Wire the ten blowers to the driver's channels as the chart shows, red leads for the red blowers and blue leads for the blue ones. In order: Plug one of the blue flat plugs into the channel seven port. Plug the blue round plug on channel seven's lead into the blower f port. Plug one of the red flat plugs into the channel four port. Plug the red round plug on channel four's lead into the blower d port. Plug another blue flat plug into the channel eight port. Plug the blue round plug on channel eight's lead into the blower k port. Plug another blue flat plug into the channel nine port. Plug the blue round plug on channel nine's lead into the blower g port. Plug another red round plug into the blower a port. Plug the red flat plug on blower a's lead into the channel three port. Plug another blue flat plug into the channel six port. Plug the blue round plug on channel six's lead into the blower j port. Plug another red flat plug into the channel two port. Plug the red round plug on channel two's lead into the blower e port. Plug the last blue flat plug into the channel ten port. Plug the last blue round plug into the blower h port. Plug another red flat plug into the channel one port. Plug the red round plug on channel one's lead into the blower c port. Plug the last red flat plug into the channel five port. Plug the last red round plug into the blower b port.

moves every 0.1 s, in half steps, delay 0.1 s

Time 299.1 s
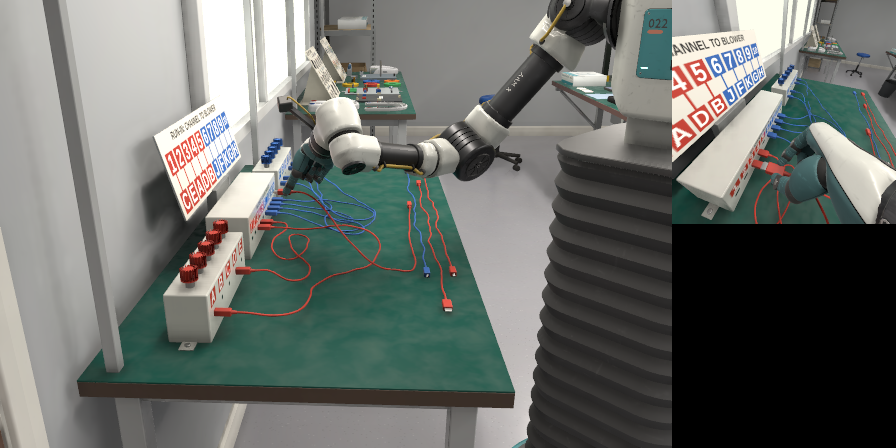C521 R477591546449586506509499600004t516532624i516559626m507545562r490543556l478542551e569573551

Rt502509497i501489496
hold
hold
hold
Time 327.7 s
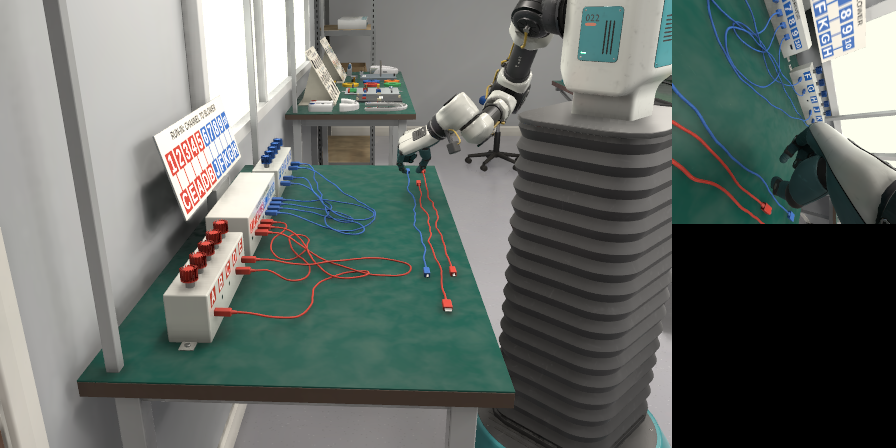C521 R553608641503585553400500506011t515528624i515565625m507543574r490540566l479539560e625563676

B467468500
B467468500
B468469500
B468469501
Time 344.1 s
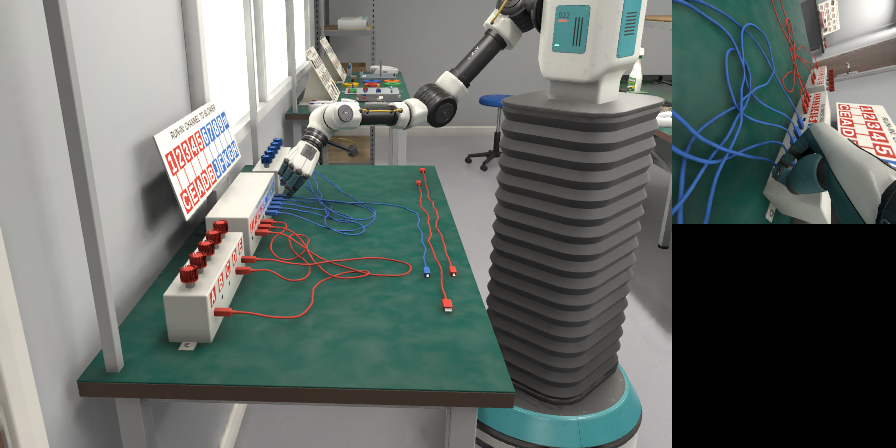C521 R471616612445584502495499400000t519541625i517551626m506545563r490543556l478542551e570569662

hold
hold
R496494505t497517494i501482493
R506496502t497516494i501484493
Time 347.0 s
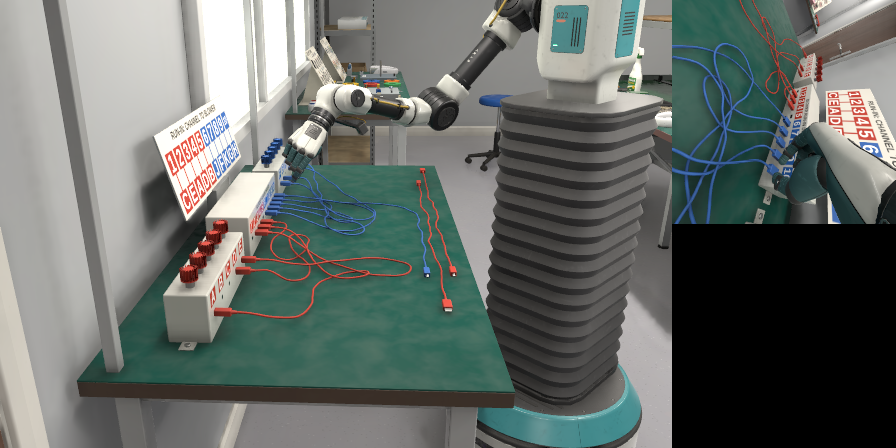C521 R477604615456589510476499403002t515535623i516560624m506544572r490540564l479539558e573572666

R527498515492530478500m500500502r500500502l500500502
R526496516491530480500m500500501r500500501l500500501
R527498515490530481500
R527498515488532480500
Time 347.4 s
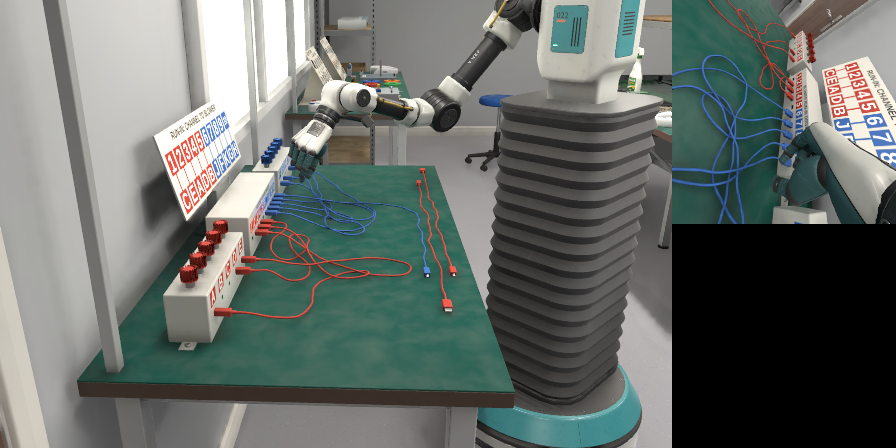C521 R483605618474596513455500411009t515530625i515564626m506543574r490540566l479539559e575573668

R527498515487532481500
R528500516487530481500
R527498517486530483500
R527498517484530484500
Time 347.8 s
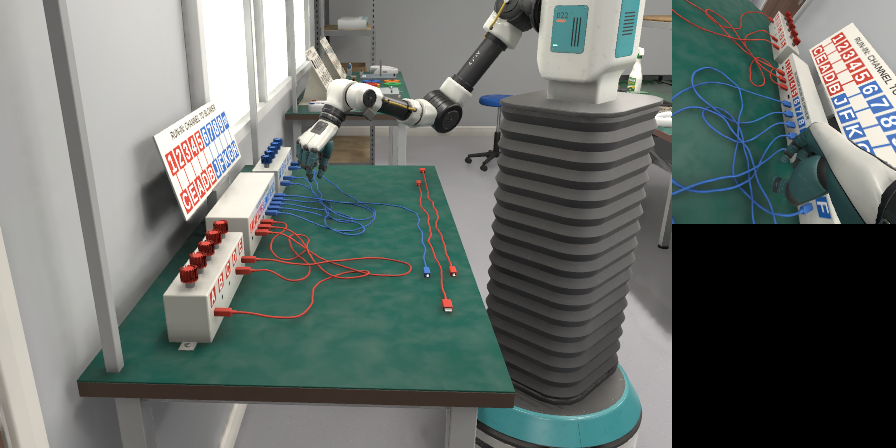C521 R489605621490599508436499423009t515529625i515564626m506543574r490540566l479539560e577575673

R528500516484530484500
R530500517483530486500
R530498517480530486500
R529498519480530486500
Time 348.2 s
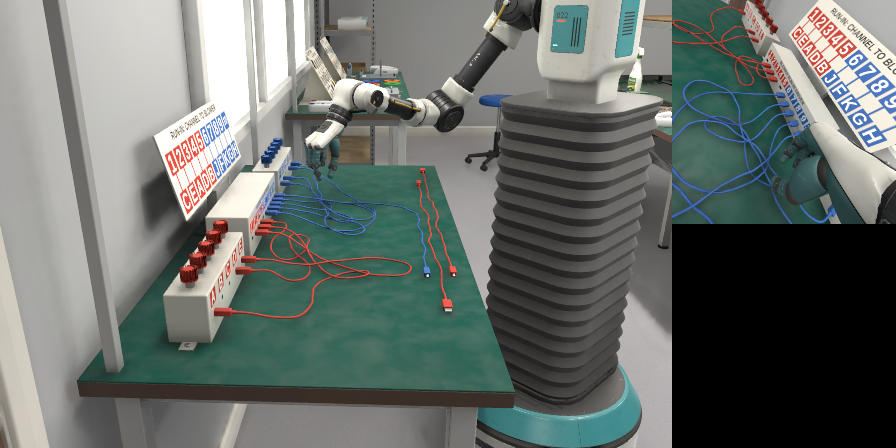C521 R495606624502600497420500440009t515529625i515564626m506543574r490540566l479539560e580576681

R530500517481530489500
R530500517479532491500
R530500517479532491500
R530500517478530492500
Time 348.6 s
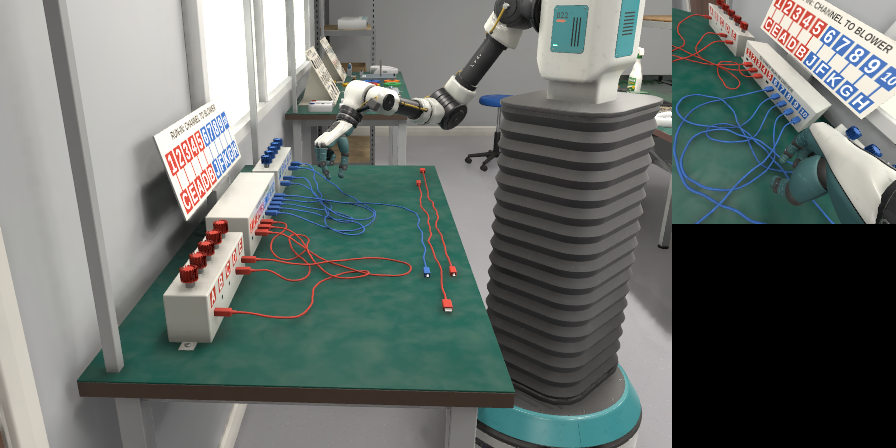C521 R502607628508598480409499460009t515529625i515564626m506543574r490540566l479539560e585576693

R530502517478530492500
R531502518478530495500
R530500517477530496500
R531502516478528498500
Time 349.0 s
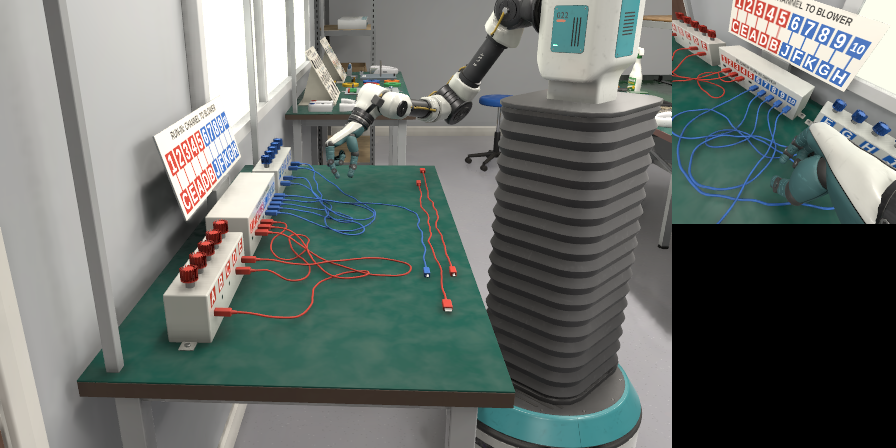C521 R508607631506593464402499481009t515529625i515564626m506543574r490540566l479539560e592574704

R528502513481528497500
R525500511483524499500
R518500507487516500500
R510500503493508499500
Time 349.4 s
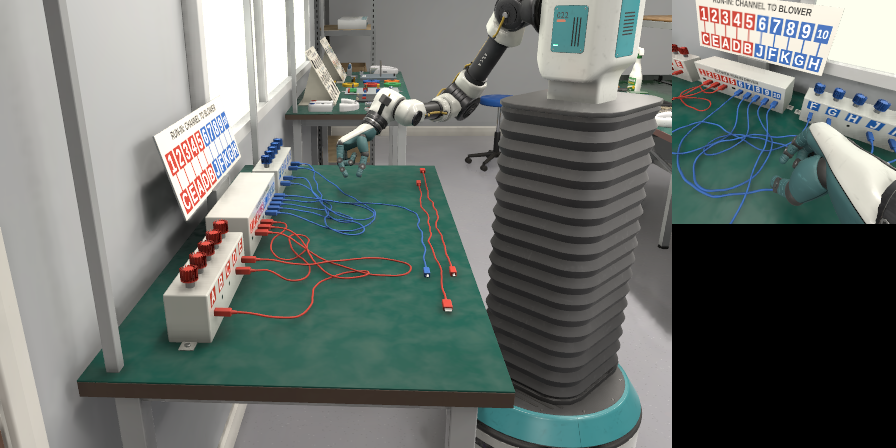C521 R513607634499586450400500501009t515529625i515564626m506543574r490540566l479539560e599573712

hold
hold
hold
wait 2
R500498497
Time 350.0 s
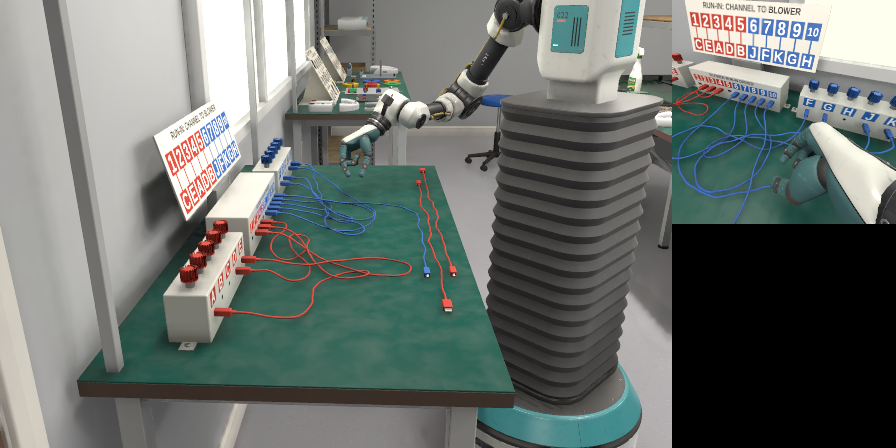C521 R514608635498585447400500505009t515529625i515564626m506543574r490540566l479539560e601573713

hold
R500498497
hold
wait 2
B502504500
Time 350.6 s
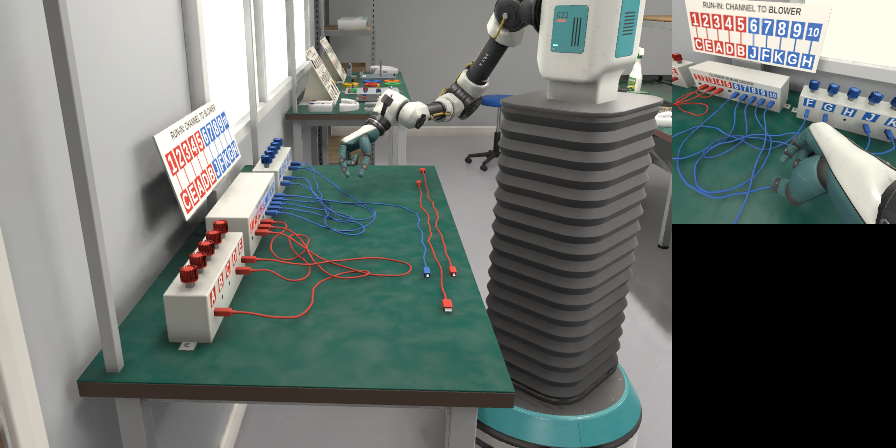C521 R514608634498585447400500505009t515529625i515564626m506543574r490540566l479539560e601573713

B505512500
B509521500
B513529500
B517537500
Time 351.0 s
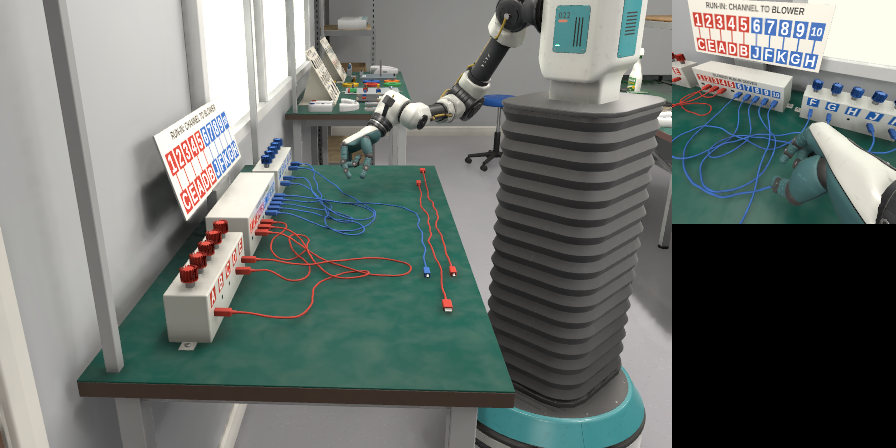C521 R515608631498585447400500505009t515529625i515564626m506543574r490540566l479539560e602573708

B520544500
B522550500
B525555500
B527558499
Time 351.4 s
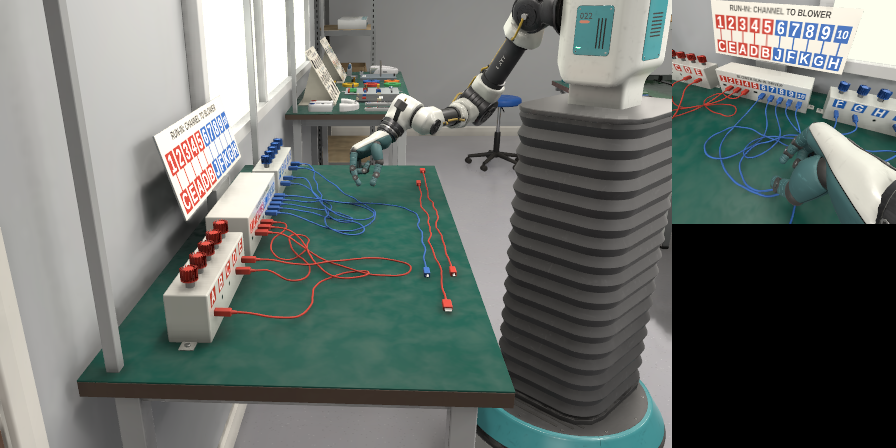C521 R521608611498585447400500505009t515529625i515564626m506543574r490540566l479539560e608573689

B528561499
B528564500
B529565500
B529563500
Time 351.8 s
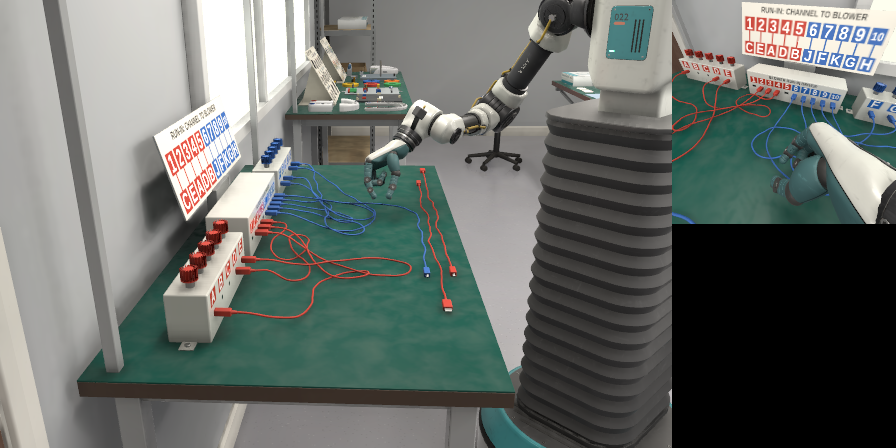C521 R529608584498585447400500505009t515529625i515564626m506543574r490540566l479539560e616573662

B528561500
B526559500
B524554500
B522549500
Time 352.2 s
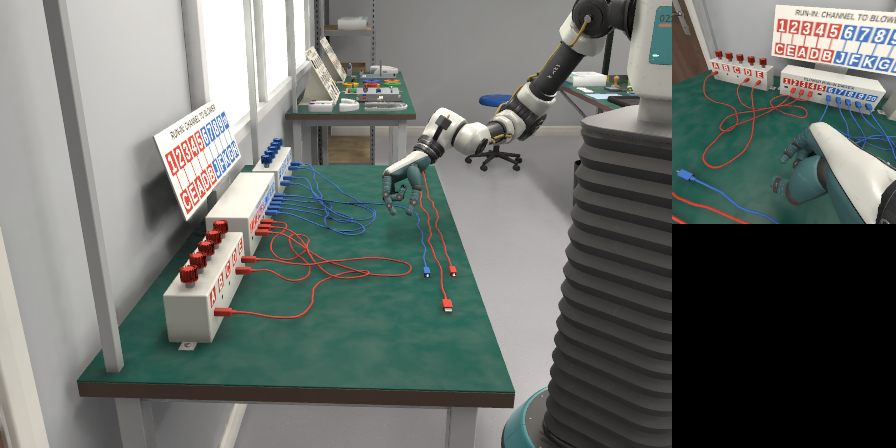C521 R538608555498585447400500505009t515529625i515564626m506543574r490540566l479539560e625573634

B519543500
B516536500
B513529500
B509521499
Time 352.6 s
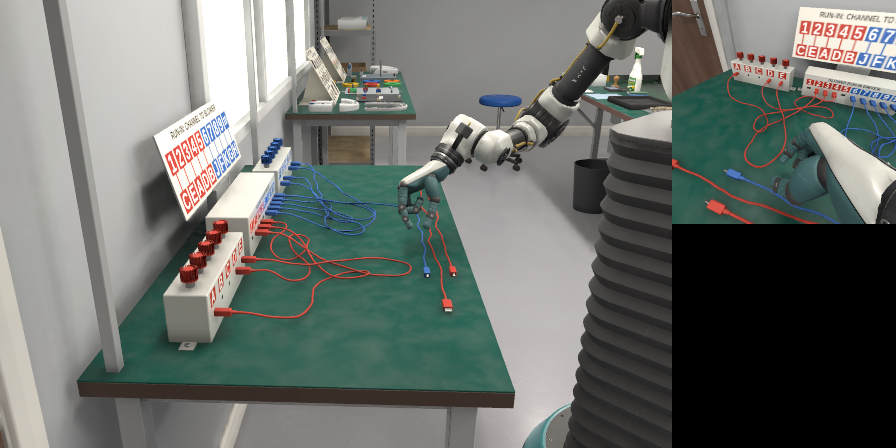C521 R544608535498585447400500505009t515529625i515564626m506543574r490540566l479539560e631572614

B505512499
hold
hold
hold
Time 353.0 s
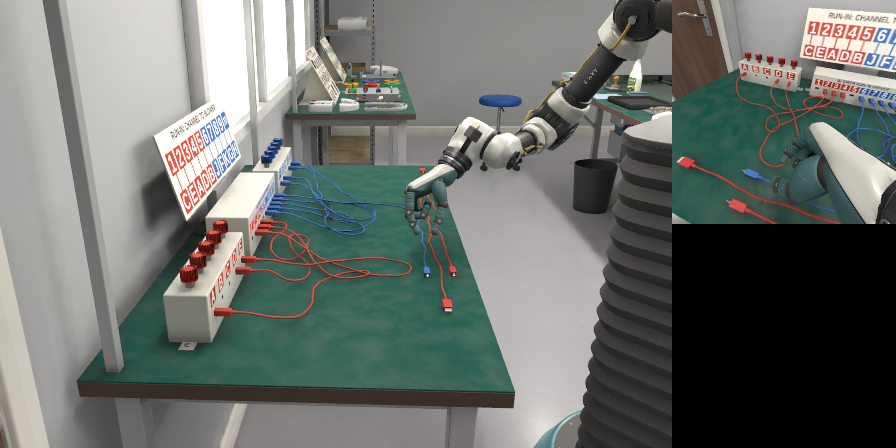C521 R546608529497585447400500505009t515529625i515564626m506543574r490540566l479539560e633572608

hold
hold
hold
hold
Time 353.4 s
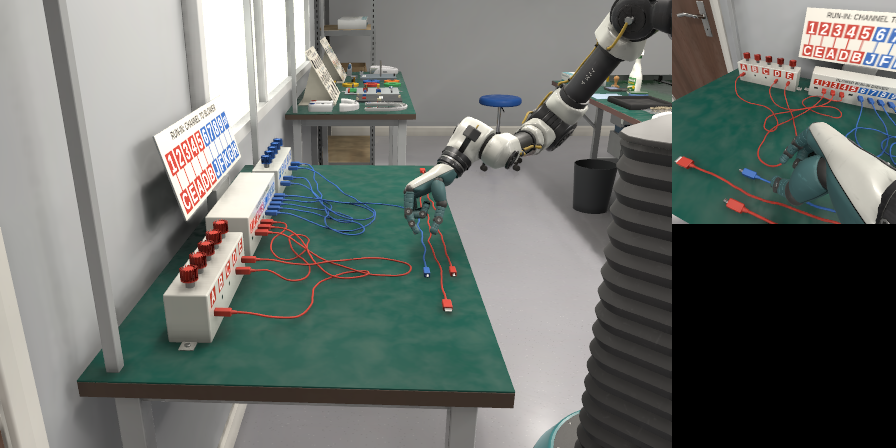C521 R546608530498585447400500505009t515529625i515564626m506543574r490540566l479539560e633573608

hold
hold
R500504484
R498510467500502500500
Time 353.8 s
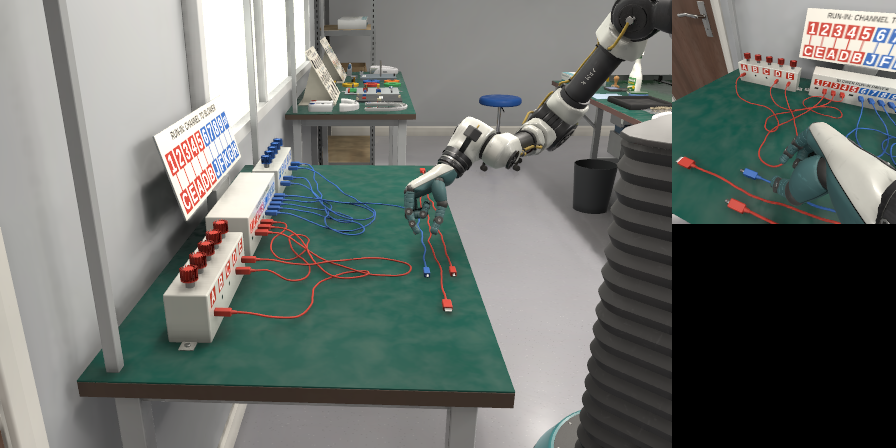C521 R546608529497585447400500505009t515529625i515564626m506543574r490540566l479539560e633573608

R499518455
R498526449
R498536452502502501500
R500542463
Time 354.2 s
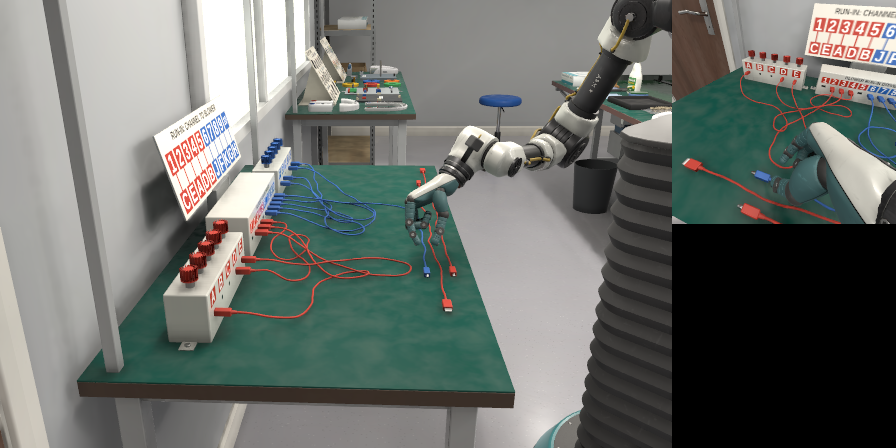C521 R545612521497585447400500506009t515529625i515564626m506543574r490540566l479539560e636581594

R501540477
R501534490
R501524498
R502514501
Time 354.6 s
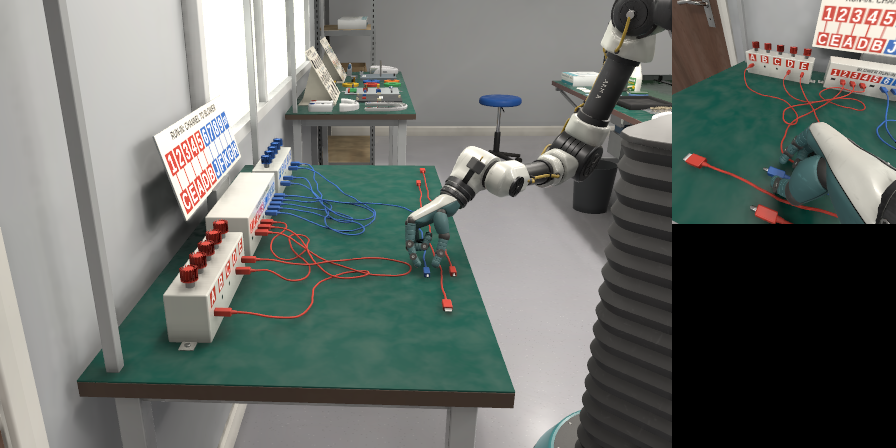C521 R545621516496585447400500507009t515529625i515564626m506543574r490540566l479539560e640585584

R503506500
R501500498
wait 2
Rt500506500i501494500
hold
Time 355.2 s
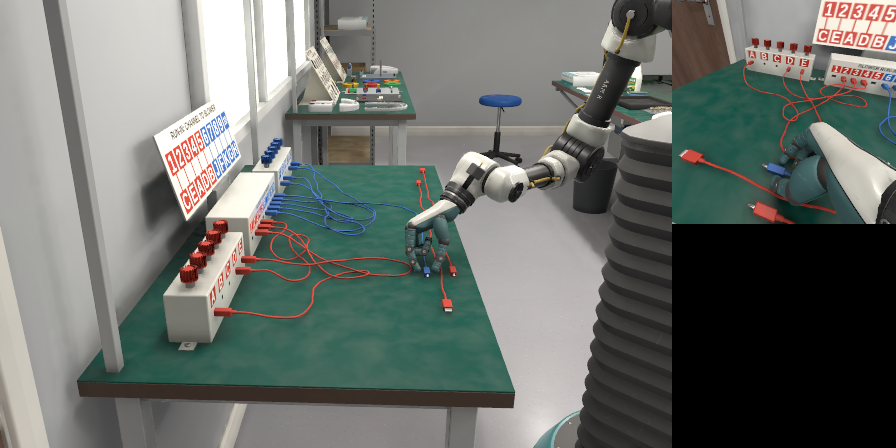C521 R545623516496585447400500507009t515529625i515564626m506543574r490540566l479539560e640586583

Ri501494500
Rt499506500i500494500
Rt499506499i500494500
Rt499504499i500497499
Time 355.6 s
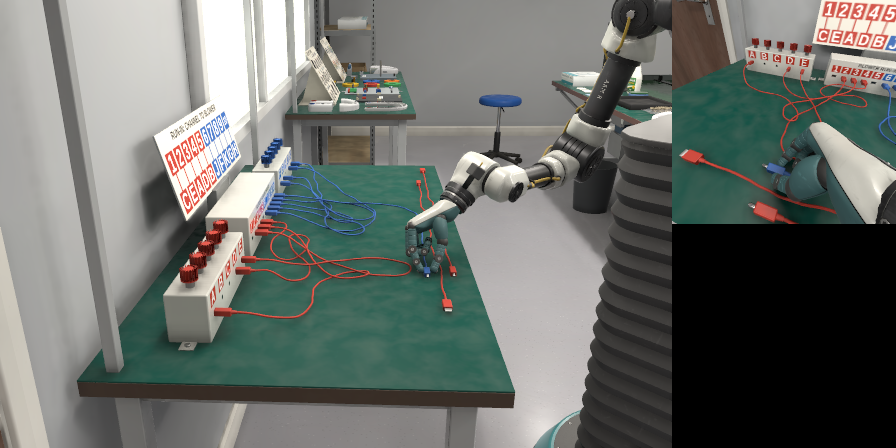C521 R545623516496585447400500507003t516533625i516558626m506543574r490540566l479539560e640586583

Rt500509497i502492497m500500499r500500499l500500499
Rt500515495i502487495m500500497r500500497l501500497
Rt501517494i503486494
Rt500518494i502485494m500500497r500500497
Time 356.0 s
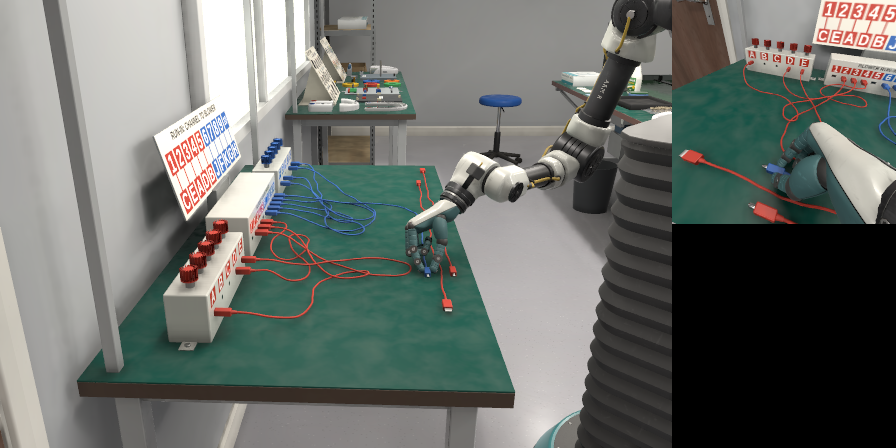C521 R545623516496585447400500507001t516534625i516556626m506543573r490540565l479539559e640586583

Rt500517494m500500497r500500497l501500497
Rm500500497
Rm500500497r500500497
R501494498t501523491i504479491m500500497r500500497l500500498
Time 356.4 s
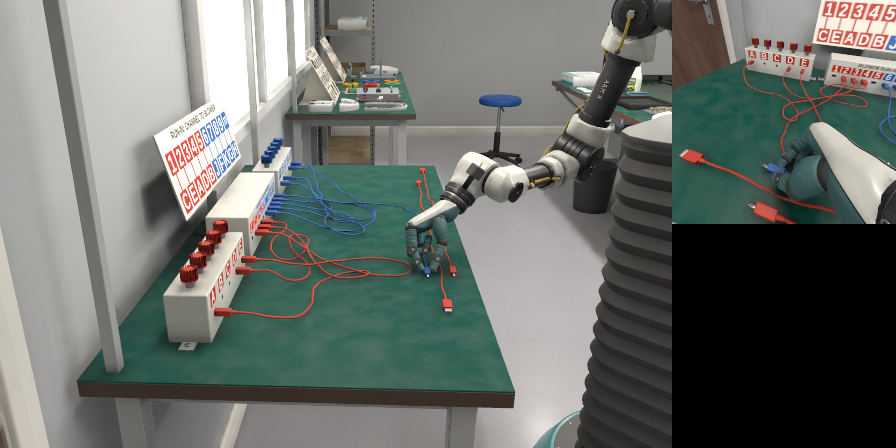C521 R545623516496585447400500507000t516535625i516556625m507543569r490540561l480539555e640586583

R501486498t501524490i504477490m500500497l500500498
R500468500t502521493i504480492m500500497r500501498l500500498
R499450502500502500500t501513496i502486495m500500497r500501498l500501498
R498440514500510500500t502511497i501488496
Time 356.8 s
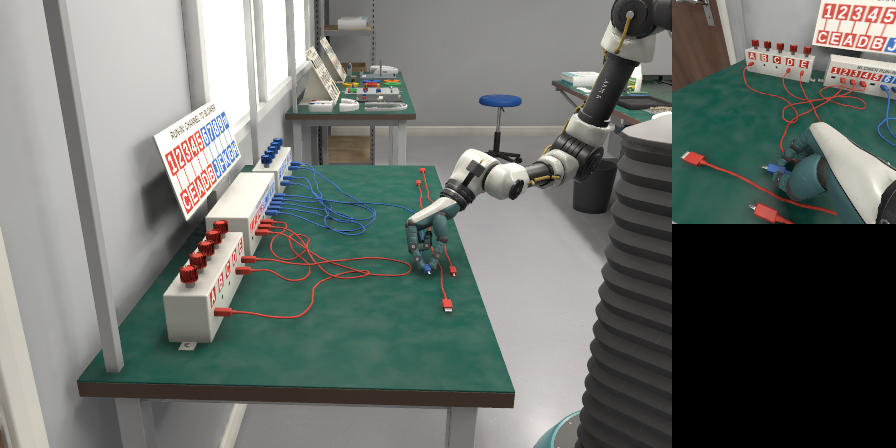C521 R545620516496585447400500507000t515536624i517557626m507544566r491540558l479539553e640585584

R496436533500520500500m500501498r499501499
R492444548500530500500l500501499
R488458558500536500500m500501499r499501499
R488472561500538500500t502514496i502486495r500502499
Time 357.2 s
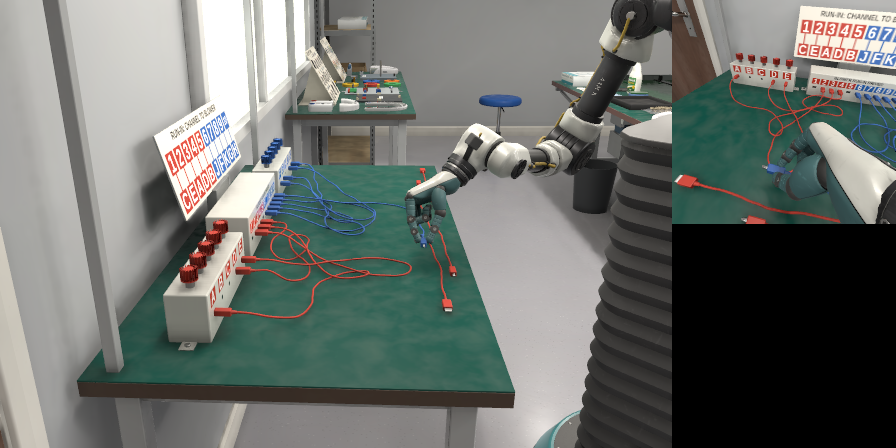C521 R544608523489585448402500520001t515535625i516557626m507544563r490541557l479541551e637583591

R488482561500536500500t502512496i502488496l500501500
R488488561500536500500
R488490561500538500500
R487490559502538501500
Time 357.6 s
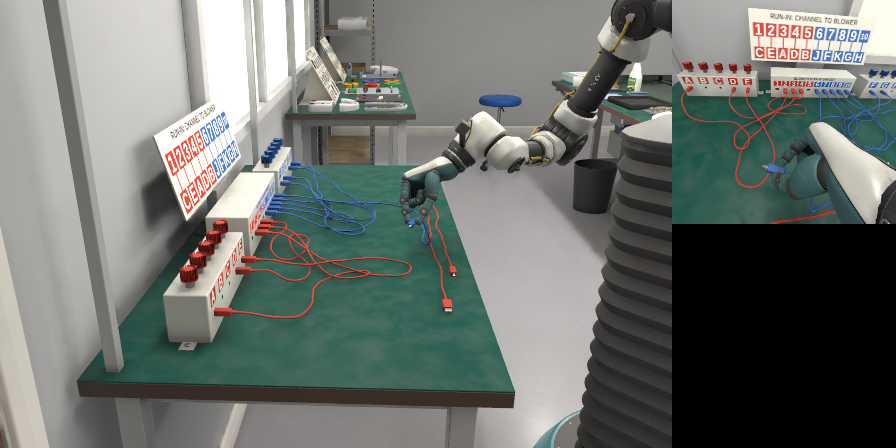C521 R540604536476585453411500546001t515535625i516557626m507545563r490543556l478542551e636579599

R487492559503538500500t501513496i502487495
R486492561501538498500t501512497i502488496
R487492559500538500500
R487492559500536500500
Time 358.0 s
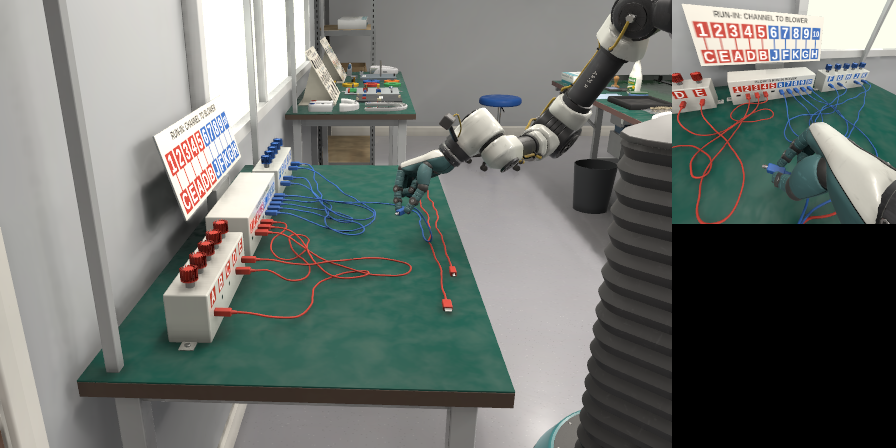C521 R537603550464585461427500569001t515535625i516557626m507545563r490543556l478542551e633575604

R487492559500536500500
R487490559503538500500
R488490558503538500500
R485490558500538500500
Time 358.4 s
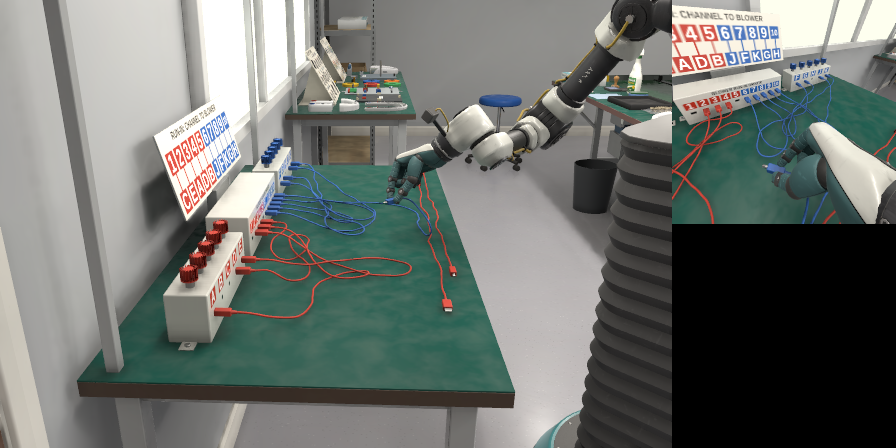C521 R533601564455585473449500586001t516535625i516557626m507545563r490543556l478542551e629571607

R485492558500538500500
R485490558500538500500
R485490558501538498500
R487492557501536498500
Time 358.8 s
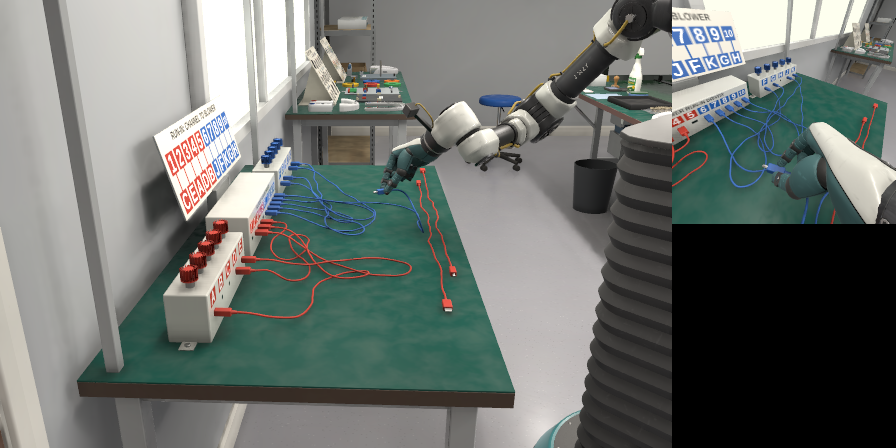C521 R530600577449585486475501597001t516535625i516557626m507545563r490543556l478542551e624567609

R488492552502534501500
R489492548502530501500
R491492539500524500500
R495492525500516500500
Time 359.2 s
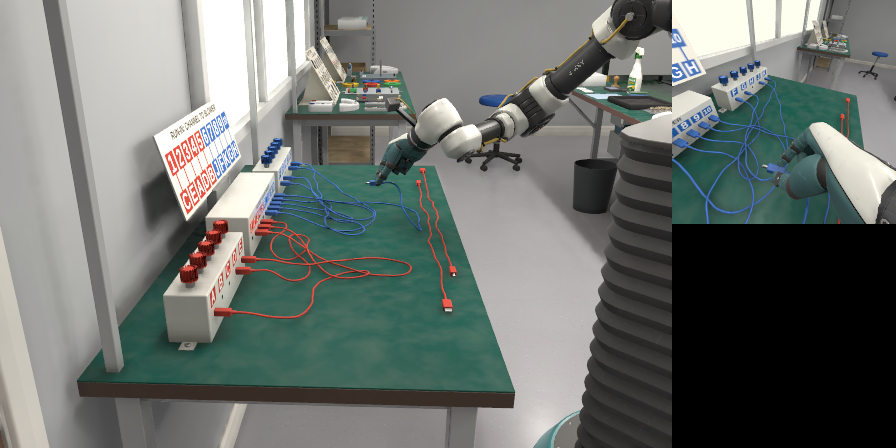C521 R527599590447585500499500600001t516535625i516557626m507545563r490543556l478542551e618564610

R499494510
R500496500501502498500
hold
hold
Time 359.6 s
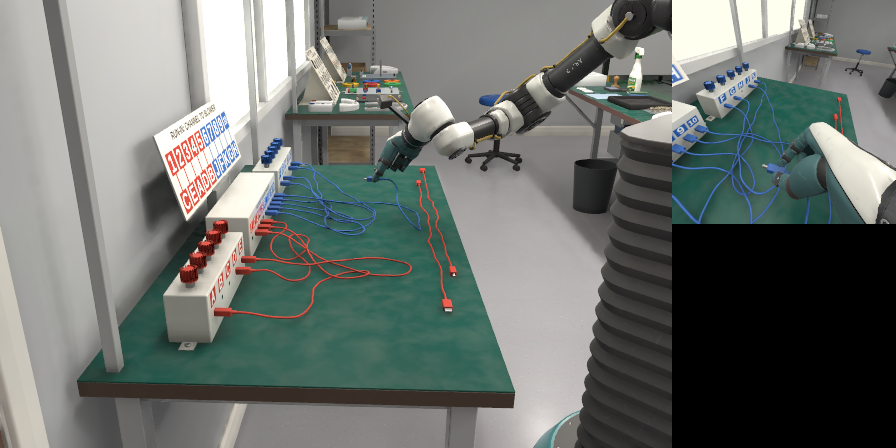C521 R526598593448585504507500600001t516535625i516557626m507545563r490543556l478542551e617563610

B500499500
B499494500
B498488500
B498481500
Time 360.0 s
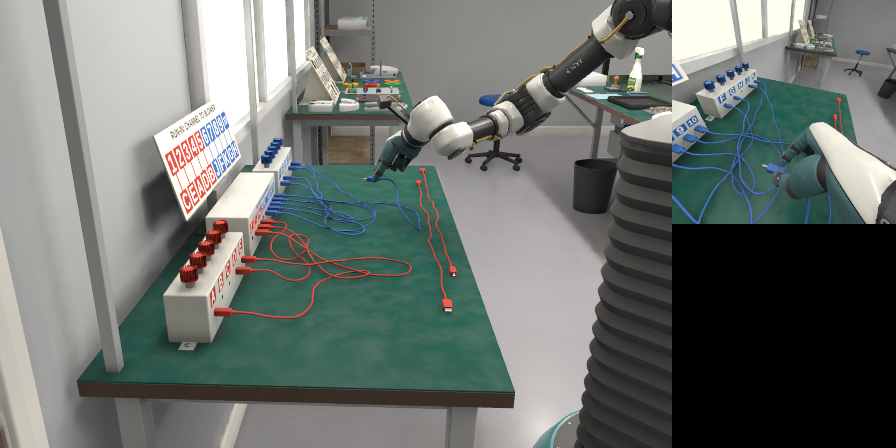C521 R526598594448585504507500600001t516535625i516557626m507545563r490543556l478542551e616563610

B497475500
B496469500
Rt502511496 B495465501
B495462501
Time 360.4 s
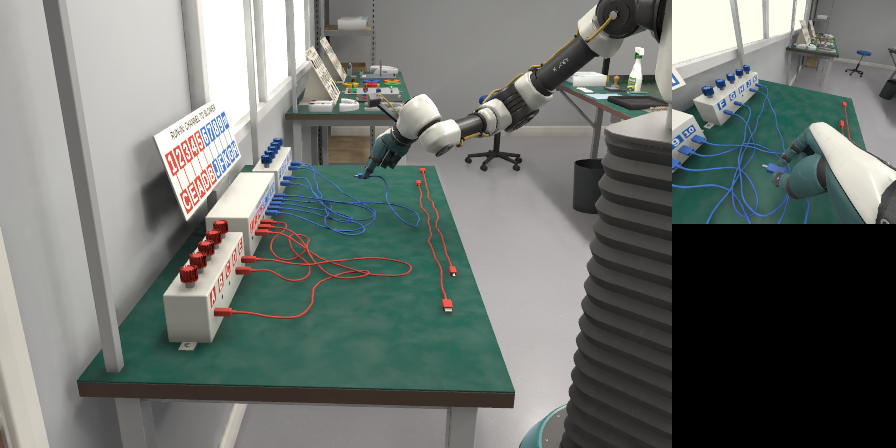C521 R520598602448585504507500600001t516535625i516557626m507545563r490543556l478542551e610563619

B495459500
B495456500
B494455500
B494454501
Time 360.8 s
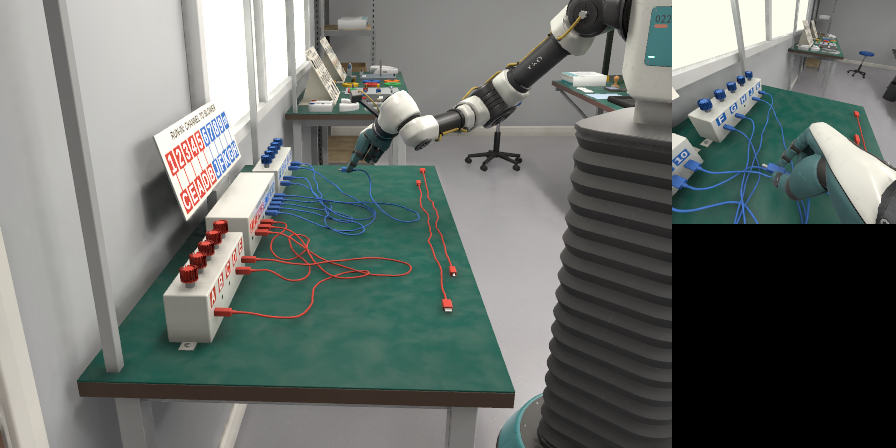C521 R510598617448585504507500600001t516535625i516557626m507545563r490543556l478542551e600563633

B494455501
B495457500
B495460500
B495463500
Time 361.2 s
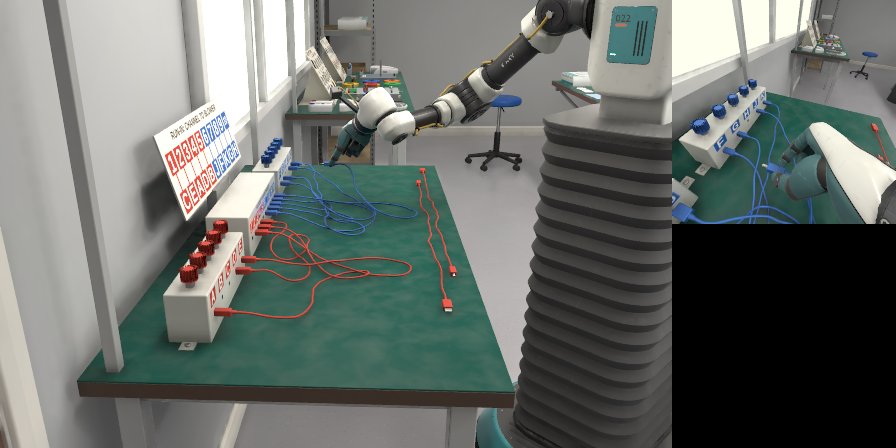C521 R499599633448585503507500600001t516535625i516557626m507545563r490543556l478542551e590563649

R503496497 B495467501
B496473500
B497478500
B498485500
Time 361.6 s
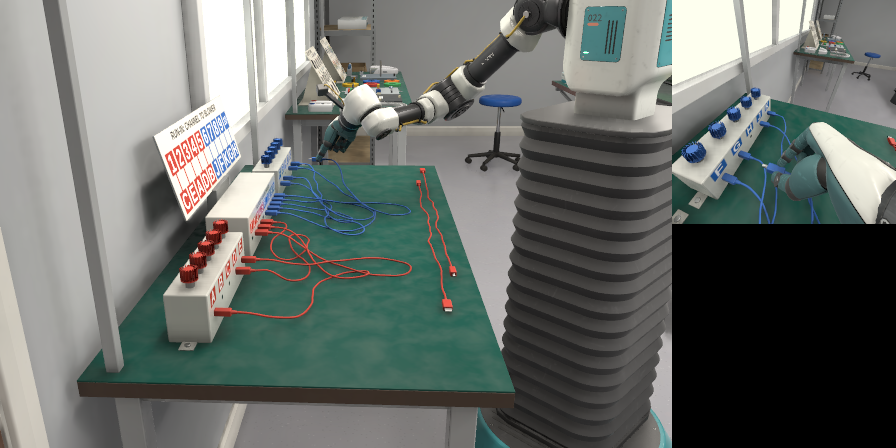C521 R491599645448585503507500600001t516535625i516557626m507545563r490543556l478542551e582563661

B499491500
hold
hold
hold
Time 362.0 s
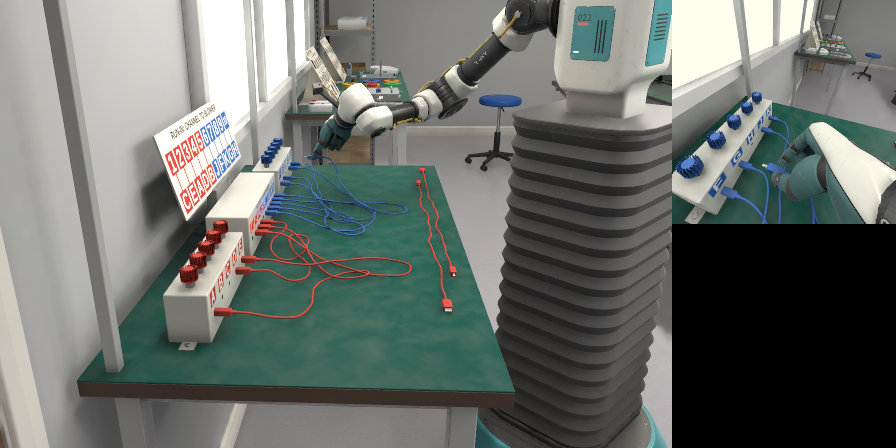C521 R488598649448585503507500600001t516535625i516557626m507545563r490543556l478542551e579563665

hold
hold
R496504515
R490510531
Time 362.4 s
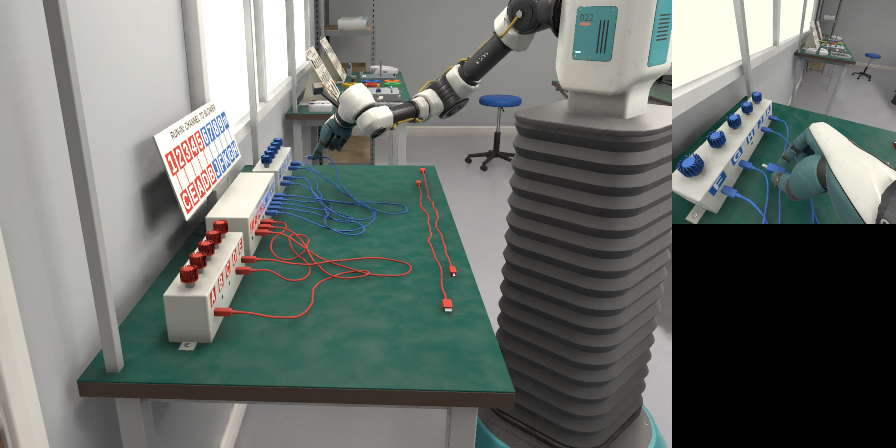C521 R489598649448585503507500600001t516535625i516557626m507545563r490543556l478542551e579563665

R484518544500502497500
R479522553
R474532556500502497500
R468538554t501512497i502486495
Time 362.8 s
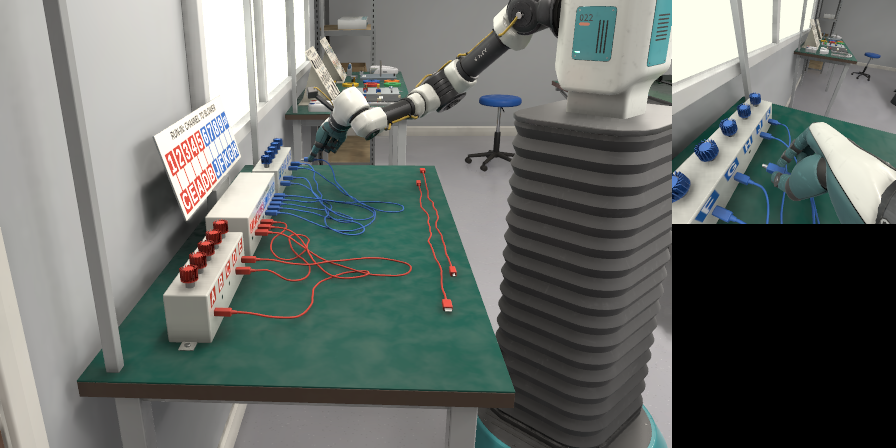C521 R485603658449586504508500600001t516535625i516557626m507545563r490543556l478542551e578558669

R466542537t501515496i503484494
R472536518t501517494i503482492
R479528506t502520493i504480492
R487518500t502522491i504478490
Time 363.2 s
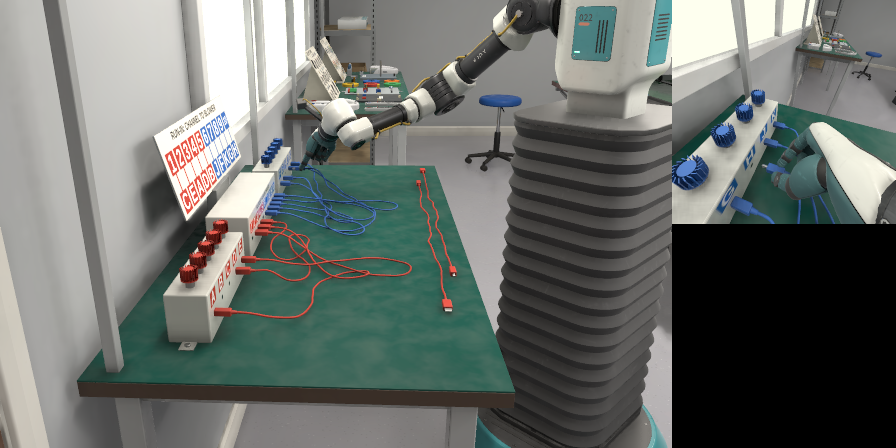C521 R478612666450587504508500600001t516535625i516556626m507545563r490543556l478542551e577561665

R494508498t502520493i504481492
Rt501512496i500487495
Rt502511497
Rt506510497
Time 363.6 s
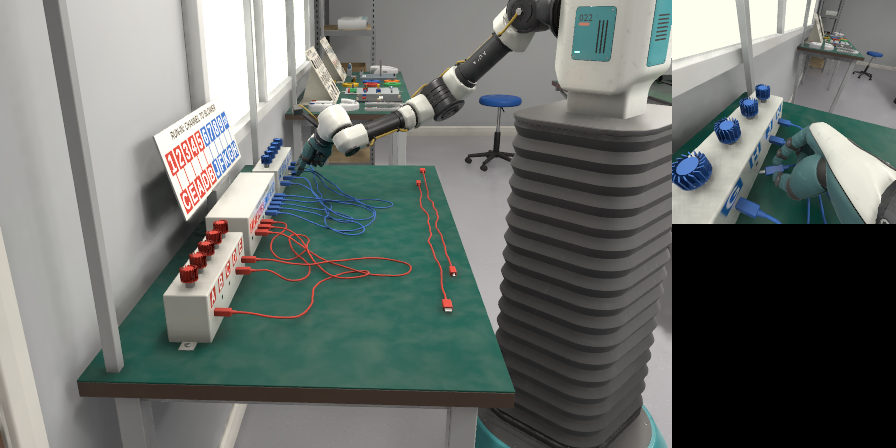C521 R476614667450586504508500600000t513536624i525555626m507545563r490543556l478542551e576564661

Ri500488496
Rt504513496i502489496
hold
R504496498t500512496
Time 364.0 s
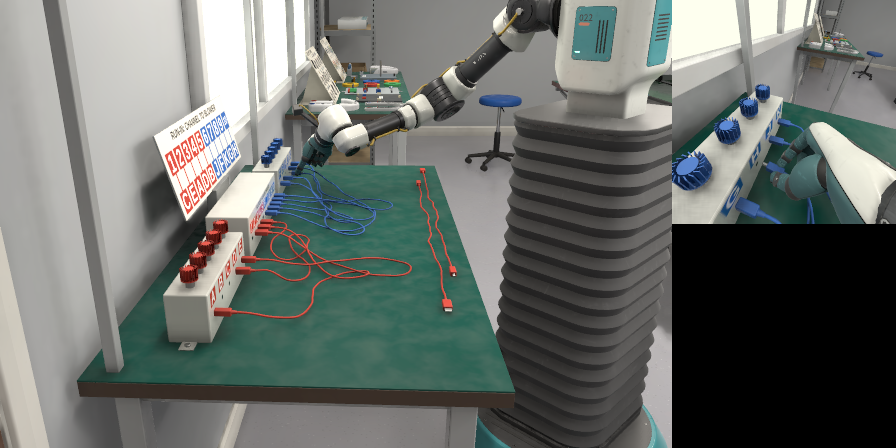C521 R476614667450586504508500600001t518534625i516556626m507545563r490543556l478542551e576564661

hold
hold
hold
R501494498500496500500
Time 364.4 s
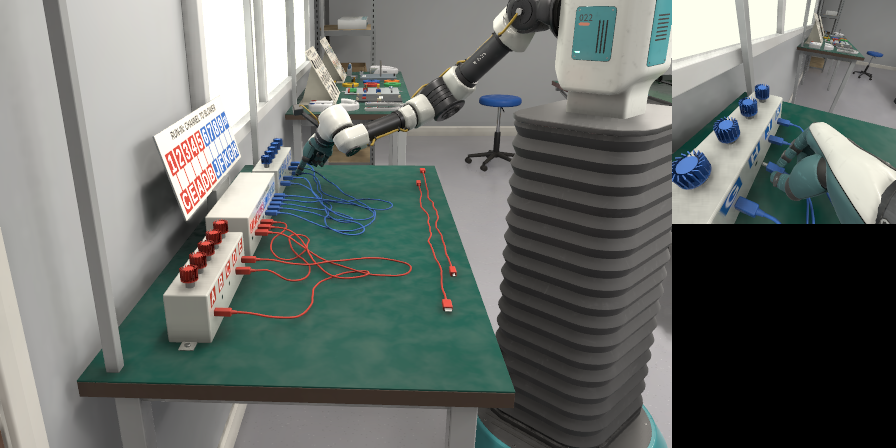C521 R476614666450586504508500600001t518534625i516556626m507545563r490543556l478542551e576564661

R501494498500492500500
R502496501501488498500
R502496501501486498500
R500496500500488500500
